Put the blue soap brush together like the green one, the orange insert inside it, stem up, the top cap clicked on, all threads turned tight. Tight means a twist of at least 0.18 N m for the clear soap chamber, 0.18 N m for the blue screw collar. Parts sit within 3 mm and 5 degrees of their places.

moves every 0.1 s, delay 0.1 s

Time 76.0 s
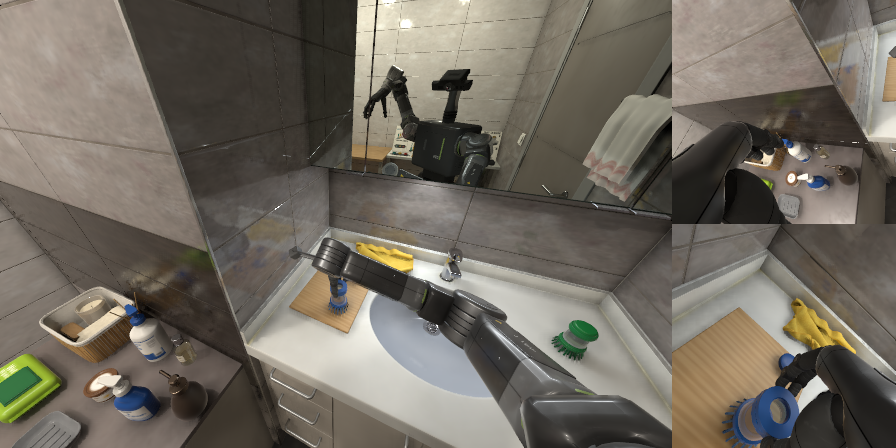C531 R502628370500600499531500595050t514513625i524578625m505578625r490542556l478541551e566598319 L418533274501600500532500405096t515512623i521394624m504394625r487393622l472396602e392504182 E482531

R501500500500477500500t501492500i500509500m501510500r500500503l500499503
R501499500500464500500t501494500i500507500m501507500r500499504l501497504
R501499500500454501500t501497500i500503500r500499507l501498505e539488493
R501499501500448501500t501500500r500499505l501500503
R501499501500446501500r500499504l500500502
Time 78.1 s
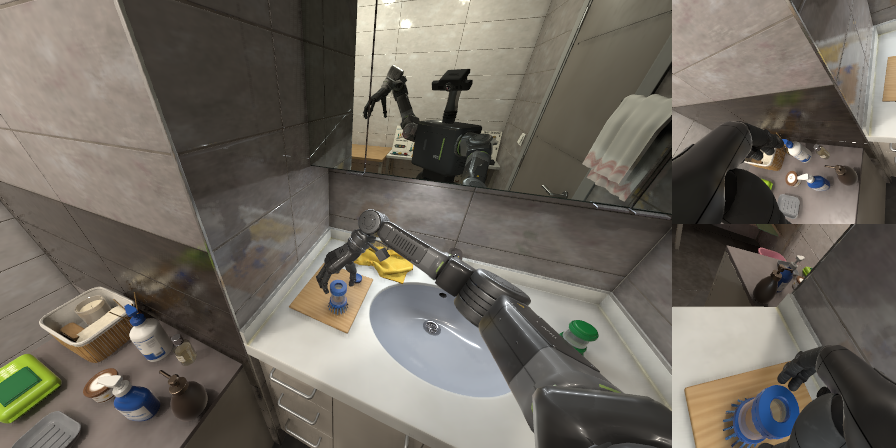C531 R501628370500600500403500474062t515508625i524585625m506585625r490540566l479539560e573587322 L418533274500600500532500405096t515512623i521394624m504394625r487393622l472396602e391504182 E482531

R499500499500498500500t500504500i500495500m500495500
R500500500t500504500i500495500m500495500
Rt500504500i500495500m500495500
Rt500504500i500495500m500495500
Ri500498500m500498500
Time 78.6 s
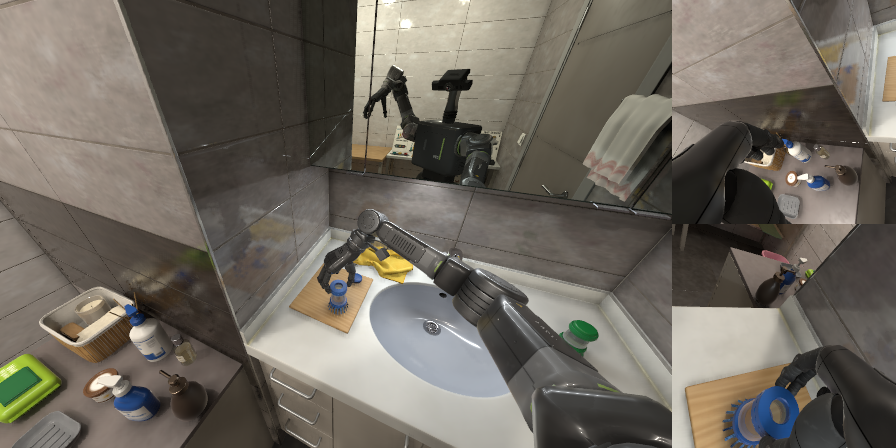C531 R501628370500600500404500472049t515513625i524577625m506577625r490540566l479539560e572587322 L418533274500600500532500405096t515512623i521394624m504394625r487393622l472396602e391504182 E482531

R501501500500501500500t501516498i499493499m500494498r500500498l500500498
R501504500500504500500t502527494i499488498m500489496r500500497l501500497
R501506500500510500500t502530493i498486497m500486496
R501505500500518500500t503531492i498483496m499484495r500500497l501501497
R501505500500529499500r500500497
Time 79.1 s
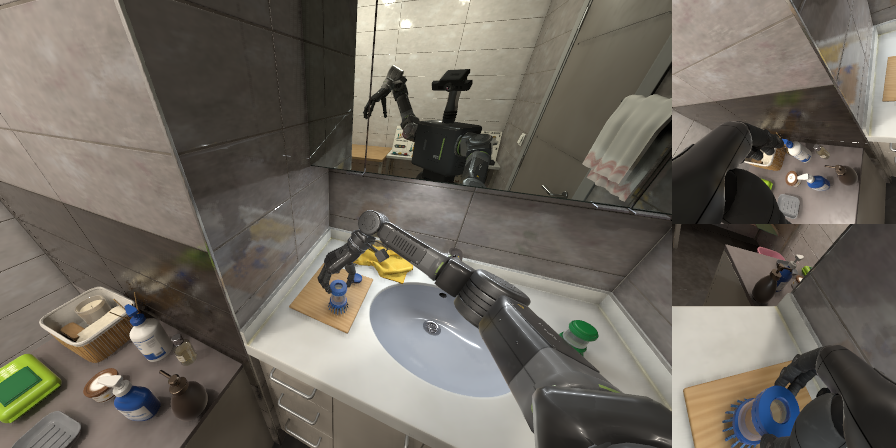C531 R501628371500600500403500477045t515516624i524576625m506576625r490540563l479539557e573587322 L418533274500600500532500405096t515512623i521394624m504394625r487393622l472396602e391504182 E482531

R501505500500541499500l500500498
R501505500499550500500r500500497l500500498
R501505500499554501500e522511484
R502505500500554501500m500485496r500501497l500501498e512513488
R501505500500555500500e501515492
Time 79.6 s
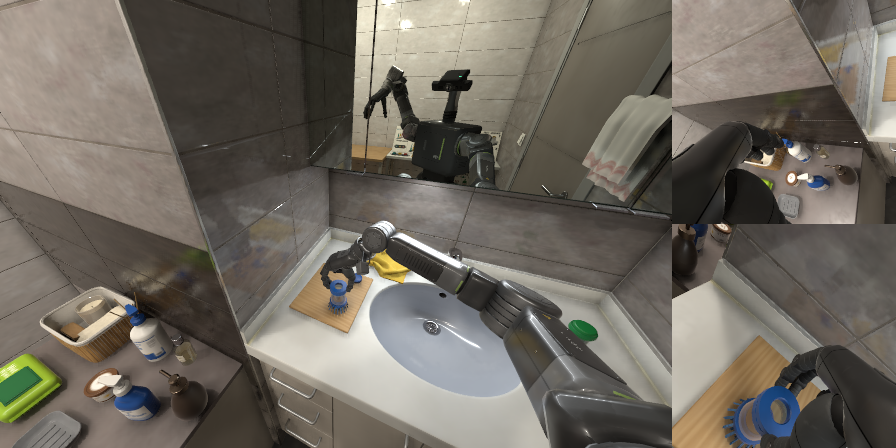C531 R501628371501600500409501541045t515516624i524576625m505575625r490540559l479540554e584590316 L418533274501600500532500405096t515512623i521394624m504394625r487393622l472396602e391504182 E482531

R501505499500555500500
R501505499500556500500r500501498l500501498
R501505500500556500500
R500505500500557499500e461512508
R500504499500553499500r499502499e459508510
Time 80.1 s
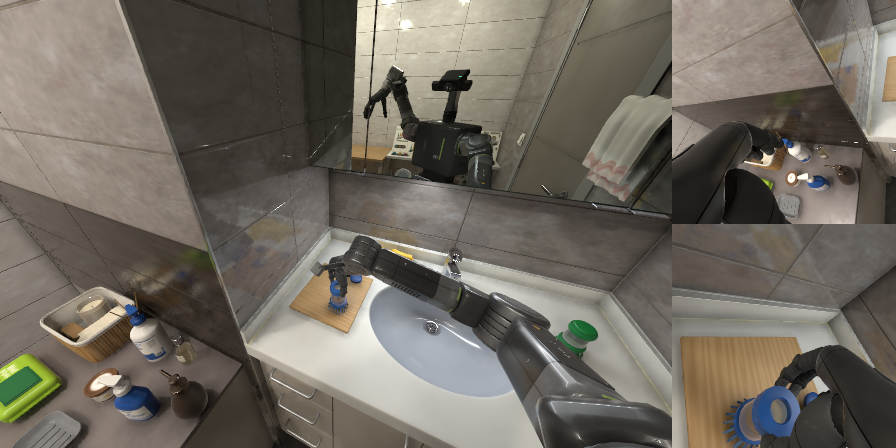C531 R501629371499600500473500596045t515516624i524576625m505575625r490542556l478541551e579596315 L418533274500600500532500405096t515512623i521394624m504394625r487393622l472396602e391504182 E482531

R500504499500543499500e463505508
R501504499500531499500
R501504499499516499500
hold
hold
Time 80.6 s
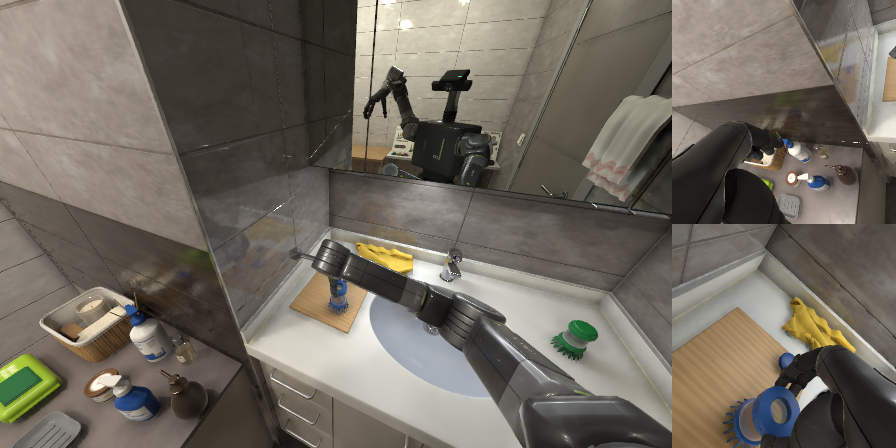C531 R502629370500600500535500594045t515516624i524576625m505575625r490543555l478541551e565599318 L418533274500600500532500405096t515512623i521394624m504394625r487393622l472396602e392504182 E482531

R500502500t503526494i498486498m501487497
R500501500500498500500t501511498i499494499m500494499
R500499499t500499500i500501500m499500500
R500499499500498500500t500499500m499501500
R500498499500497500500t500499500i500502500m500502500
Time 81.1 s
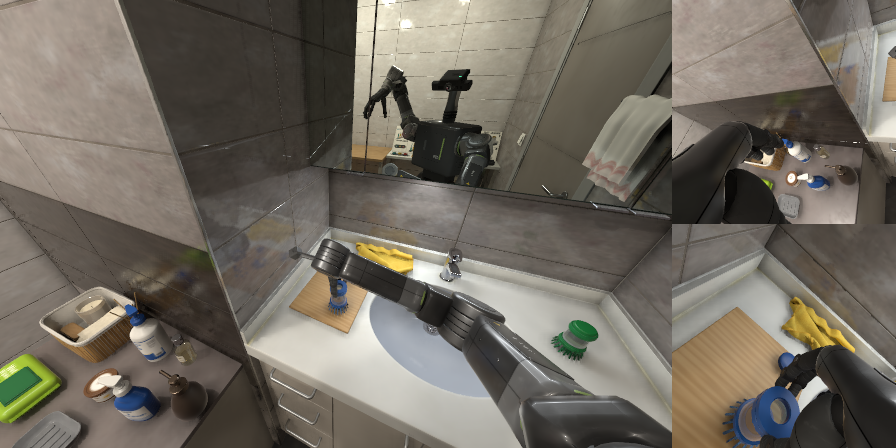C531 R502628370500600500534500594048t515514624i524577625m505576625r490543556l478541551e565599318 L418533274500600500532500405096t515512623i521394624m504394625r487393622l472396602e391504182 E482531

R500499500500494500500t500499500i500502500m500502500
R501499500500486500500t500496500i500504500m500504500
R501499500500477500500t500492500i500508500m501509500r500499502l500499501
R502499501500465500500t500494500m501507500r500498506l501498505
R501500501499454500500t500497500i500504500r500498504l500499504
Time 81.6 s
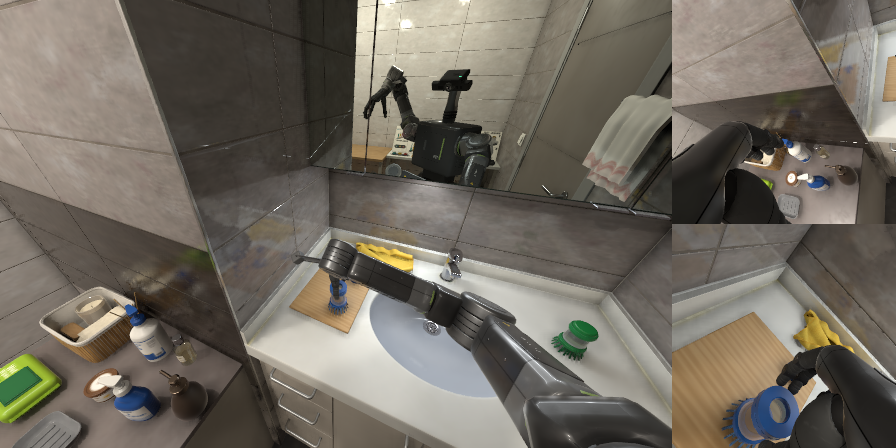C531 R501628370500600500512500599061t515508624i524584625m505584625r490543557l478541551e569598318 L418533274501600500532500405096t515512623i521394624m504394625r487393622l472396602e392504182 E482531

R501500500499448500500r500498507l501499506e540485493
R501499500500446501500
R501499500500446502500r500500505l501499504
R500499501500446502500r500500502
R499498501500447501500
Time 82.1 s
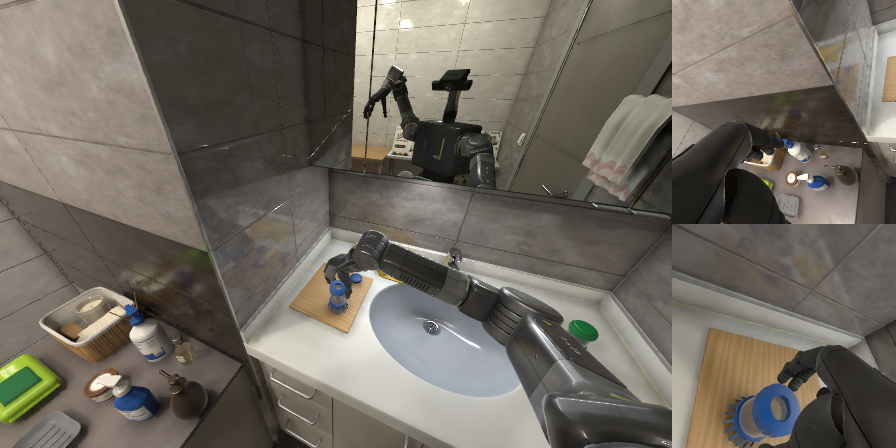C531 R501628370501600499434501575064t515507624i524586625m506586625r490540565l479539559e584592315 L418533274500600500532500405096t515512623i521394624m504394625r487393622l472396602e391504182 E482531

R499498502500448501500
R499499501500448501500
R499499501500448501500
R499499500500454501500
R499499500500464501500
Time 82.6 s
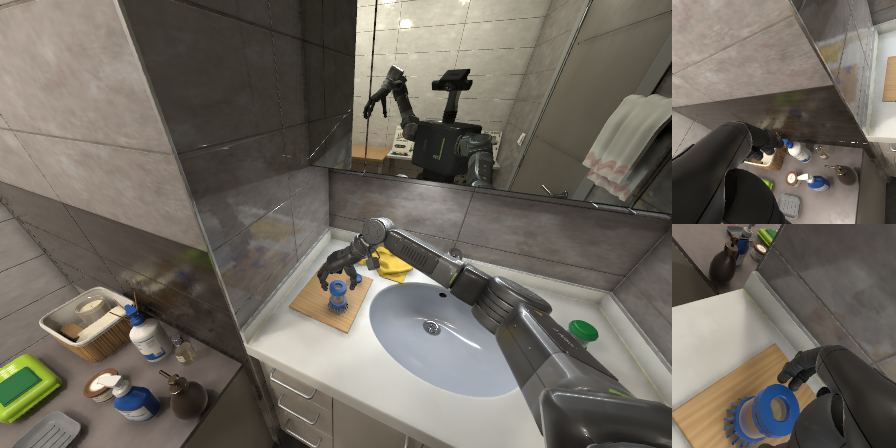C531 R501628370501600500400501500064t515507624i524586625m506586625r490540566l479539559e580588318 L418533274500600500532500405096t515512623i521394624m504394625r487393622l472396602e391504182 E482531

R500499500500479500500
hold
hold
hold
R501499499500499500500t500503500i500497500m500498500
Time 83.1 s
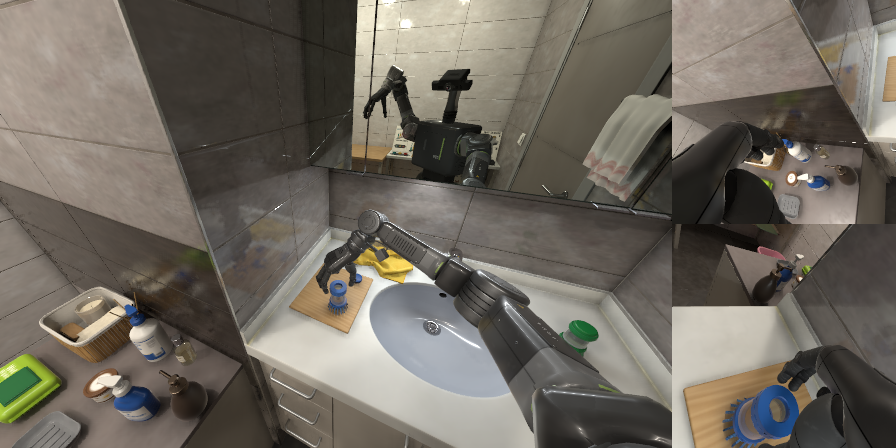C531 R501628370500600500403500475064t515507624i524586625m506586625r490540566l479539559e573587322 L418533274500600500532500405096t515512623i521394624m504394625r487393622l472396602e391504182 E482531

R500500499500498500500t500505500i500495500m500495500
R500500499500498500500t500505500i500495500
Rt500505500i500495500m500495500
Rt500504500i500495500m500495500
Rt500504500i500495500m500495500
